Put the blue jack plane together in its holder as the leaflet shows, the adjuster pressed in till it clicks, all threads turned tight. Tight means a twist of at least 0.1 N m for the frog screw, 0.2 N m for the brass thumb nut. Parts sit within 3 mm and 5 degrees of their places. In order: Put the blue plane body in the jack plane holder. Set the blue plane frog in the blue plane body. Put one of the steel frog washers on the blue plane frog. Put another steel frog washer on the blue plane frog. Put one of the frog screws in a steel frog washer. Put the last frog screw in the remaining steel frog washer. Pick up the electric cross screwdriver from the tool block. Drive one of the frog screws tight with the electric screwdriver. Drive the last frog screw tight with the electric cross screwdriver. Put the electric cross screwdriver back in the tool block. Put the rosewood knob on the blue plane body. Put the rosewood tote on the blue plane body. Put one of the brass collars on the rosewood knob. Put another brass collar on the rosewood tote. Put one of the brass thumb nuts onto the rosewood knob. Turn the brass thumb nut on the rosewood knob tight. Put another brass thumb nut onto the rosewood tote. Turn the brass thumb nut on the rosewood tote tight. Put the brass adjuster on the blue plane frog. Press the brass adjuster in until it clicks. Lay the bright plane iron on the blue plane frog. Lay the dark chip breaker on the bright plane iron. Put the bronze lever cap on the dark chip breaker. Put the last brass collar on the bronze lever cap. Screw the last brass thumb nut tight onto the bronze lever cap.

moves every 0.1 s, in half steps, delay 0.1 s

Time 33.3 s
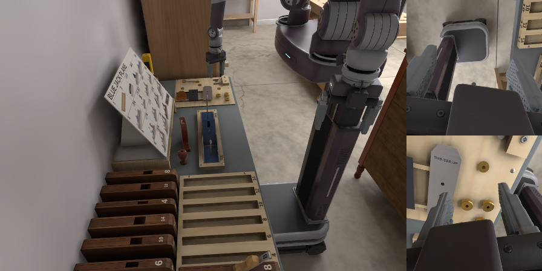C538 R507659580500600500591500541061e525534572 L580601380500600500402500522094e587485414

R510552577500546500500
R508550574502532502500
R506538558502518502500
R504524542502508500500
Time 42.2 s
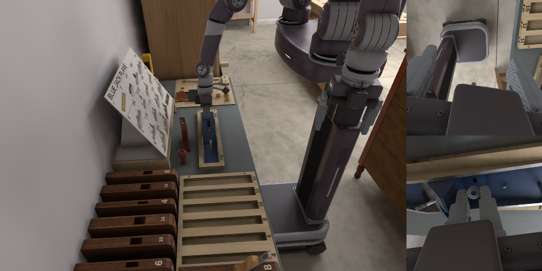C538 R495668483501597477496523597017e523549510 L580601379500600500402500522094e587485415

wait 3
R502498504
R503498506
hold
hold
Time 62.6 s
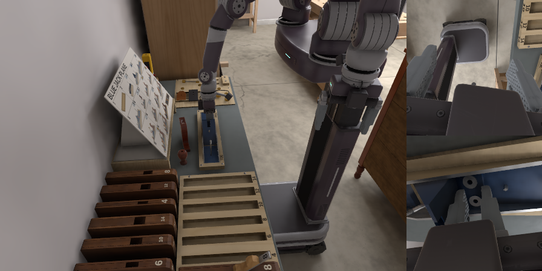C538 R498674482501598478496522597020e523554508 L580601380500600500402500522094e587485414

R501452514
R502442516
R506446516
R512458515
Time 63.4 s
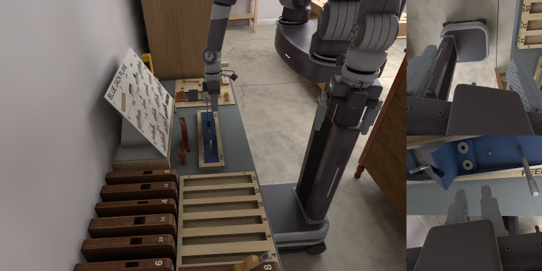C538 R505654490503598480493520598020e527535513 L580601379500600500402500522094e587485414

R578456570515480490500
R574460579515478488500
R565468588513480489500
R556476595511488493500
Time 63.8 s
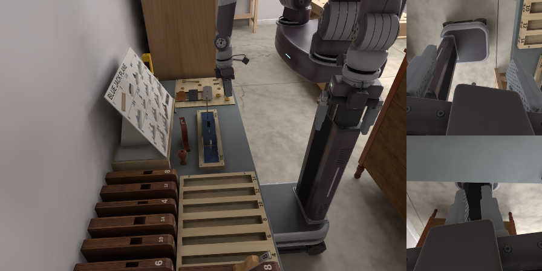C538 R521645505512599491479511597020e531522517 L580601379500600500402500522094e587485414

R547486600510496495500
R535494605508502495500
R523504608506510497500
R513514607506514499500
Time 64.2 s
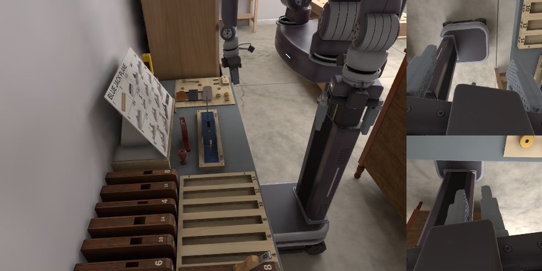C538 R529642527515599496478507597020e531516530 L580601379500600500402500522094e587485414

R507522606506514499500
R499528603504514500500
R492532599500512500500
R486536598498508500500
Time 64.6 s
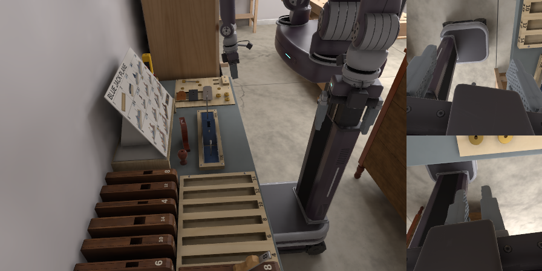C538 R529647551515599496489506599020e527520550 L580601380500600500402499522094e587485414

R482540596498504504500
R480544597501502510500
R478546595505498512500
R478550595507496513500
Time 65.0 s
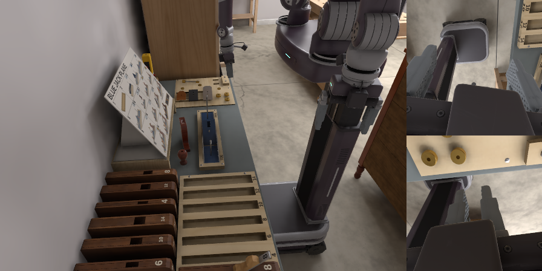C538 R525657572510599494491507599020e528529570 L580601380500600500402500522094e587485414

R479550591507500513500
R483546586507504511500
R490538573507506509500
R496526555507508505500
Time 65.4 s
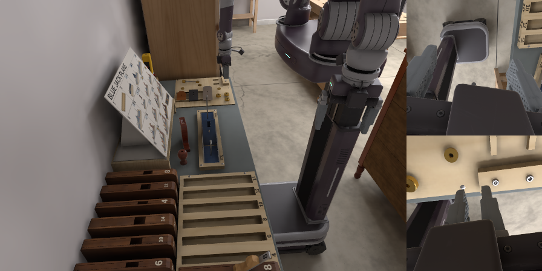C538 R520667591502600497492503600020e532540583 L580601380500600500402500522094e587485414

R499514532504506504500
R501504514
hold
hold
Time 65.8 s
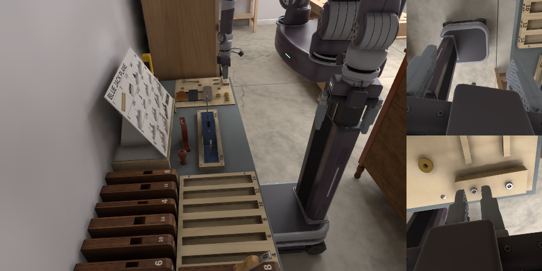C538 R520670597500600499495501600020e534545587 L580601380500600500402500522094e587485414

hold
hold
hold
R502500498
hold
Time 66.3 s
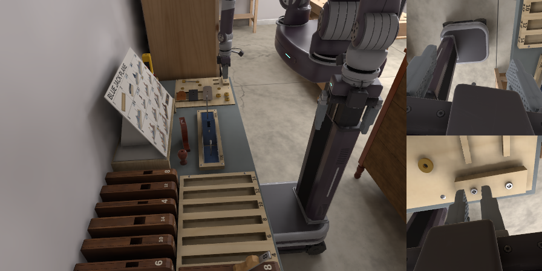C538 R520670597500600500495500600020e534545587 L580601380500600500402500522094e587485414

hold
hold
R502500500500500500504
R504504500
R506508499
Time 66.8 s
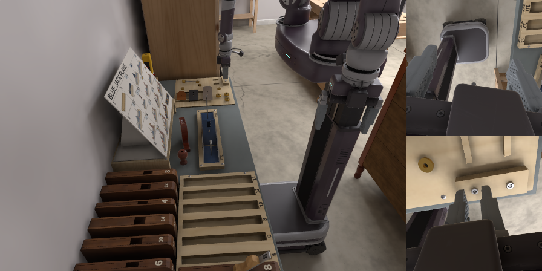C538 R520671597500600500495500600024e534545587 L580601380500600500402500522094e587485414

R506508499
R506508499
R506508499
R504510500
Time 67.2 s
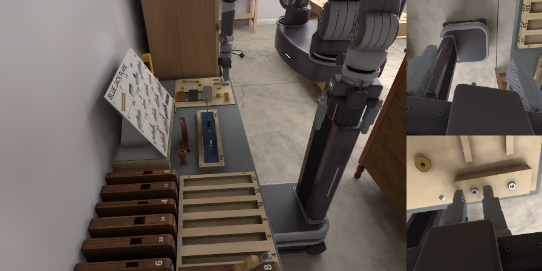C538 R521673597500600500495500600024e534547587 L580601380500600500402500522094e587485414

R502510500
R502506500
R500504500
R500504500
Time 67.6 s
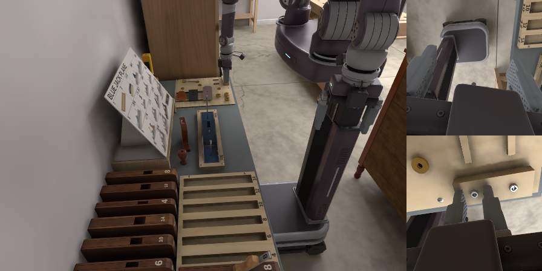C538 R522675597500600500495500600024e534549588 L580601380500600500402500522094e587485414

R502504500
R502506500
hold
R502498500
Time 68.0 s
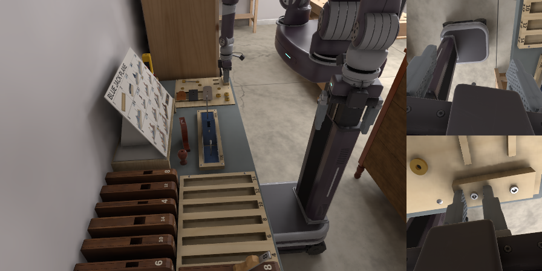C538 R522675597500600500495500600024e534550588 L580601380500600500402500522094e587485414

hold
hold
hold
hold
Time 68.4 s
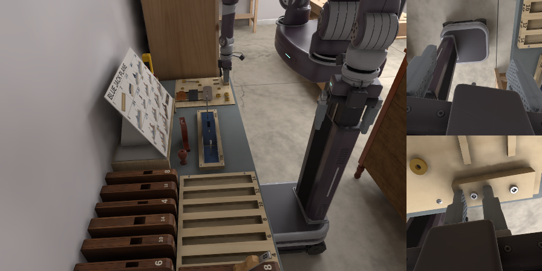C538 R522675597500600500495500600024e534550588 L580601380500600500402500522094e587485414

hold
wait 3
R500498500500500500476
hold
hold
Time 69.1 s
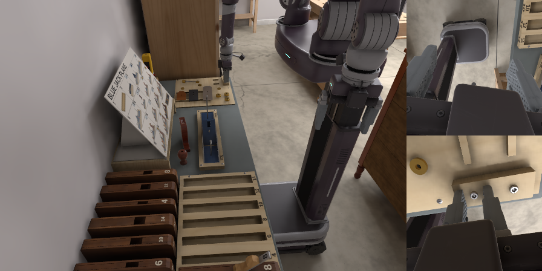C538 R522675597500600500495500600011e534550588 L580601380500600500402500522094e587485414

hold
hold
hold
R502484500
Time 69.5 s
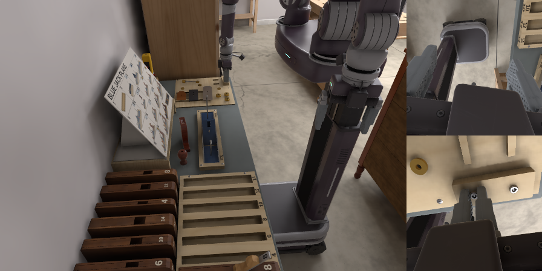C538 R522675597500600500495500600009e534550588 L580601380500600500402500522094e587485414

R502468498
R499462488
R493462475
R491456455
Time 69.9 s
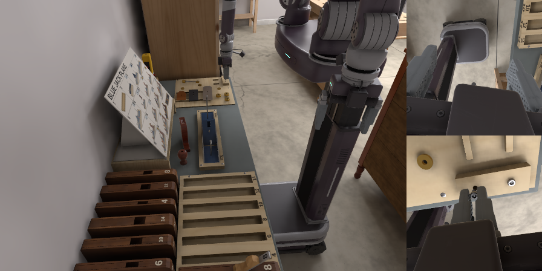C538 R521670596499600500495500600009e534544587 L580601380500600500402500522094e587485414

R491450437
R492448420
R495452412
R497458408
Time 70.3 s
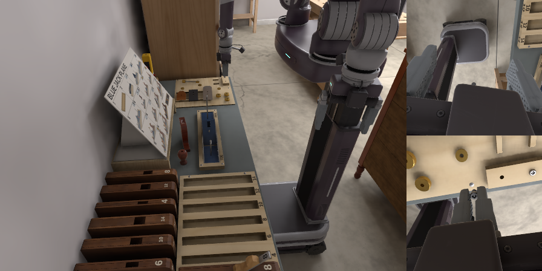C538 R519659583499600500495500600009e530533577 L580601380500600500402500522094e587485414

R498460406
R500466405
R500470403
R498474404
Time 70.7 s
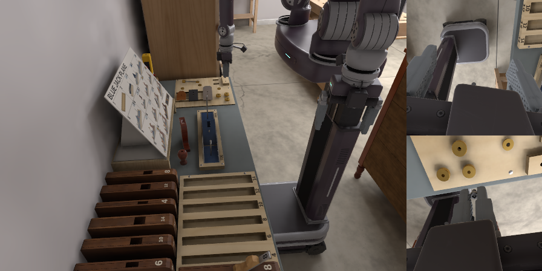C538 R519650559499600501495499600009e529523555 L580601380500600500402500522094e587485415

R498478402
R496482400496500498500
R491484398494500499500
R486488399492500499500
